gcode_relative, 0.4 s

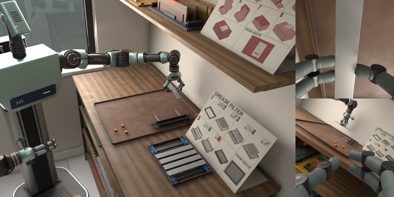R 356 -43 114, 6 100 -1, 84 -4 53, 13, tips 0 -16 146, 12 14 146, -12 14 146. L 382 761 87, 4 4 -100, -44 -90 -6, 23, tips 0 21 129, 12 -19 130, -12 -19 130. Base. Camera 1337 -400 974, -60 59 -53, 69 73 2

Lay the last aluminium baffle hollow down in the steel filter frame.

T1 G91 G1 X0.0 Y0.0 Z0.0 A0.0 B0.0 C0.0 S13.0
T2 G91 G1 X78.5 Y-77.7 Z51.9 A8.5 B-5.5 C-18.6 S8.6
